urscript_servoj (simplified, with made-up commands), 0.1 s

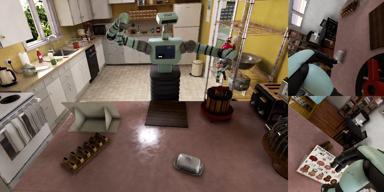R joints 110 99 -62 113 141 -126 100, 354 -346 578, 0 0 -100, 95 -30 0, 34, tips 13 16 104, 20 62 105, 5 63 105. L joints 35 75 -18 90 115 -72 -21, 519 402 329, 28 8 -96, -64 76 -12, 81, tips 13 10 103, 20 -87 105, 5 -88 105. Torso joints 438. Base. Camera 1707 -44 879, -86 -10 -50, -8 100 -5
right: servoj([1.9270, 1.7337, -1.0841, 1.9799, 2.4657, -2.1968, 1.7507])
right: rq_move(148)
right: set_thumb([0.013, 0.016, 0.104])
right: set_index([0.020, 0.062, 0.105])
right: set_middle([0.005, 0.063, 0.105])
left: servoj([0.6158, 1.3119, -0.3087, 1.5687, 2.0005, -1.2639, -0.3645])
left: rq_move(0)
left: set_thumb([0.013, 0.010, 0.103])
left: set_index([0.020, -0.087, 0.105])
left: set_middle([0.005, -0.088, 0.105])
set_torso([0.438])
set_base([0.000, 0.000, 0.0000])

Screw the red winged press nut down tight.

right: servoj([1.9278, 1.7335, -1.0842, 1.9795, 2.4669, -2.1982, 1.7515])
right: set_middle([0.006, 0.063, 0.105])
left: servoj([0.6223, 1.2899, -0.3125, 1.5154, 2.0887, -1.3645, -0.5251])
left: set_index([0.020, -0.088, 0.105])
left: set_middle([0.006, -0.088, 0.105])
set_base([0.000, 0.000, -0.0001])
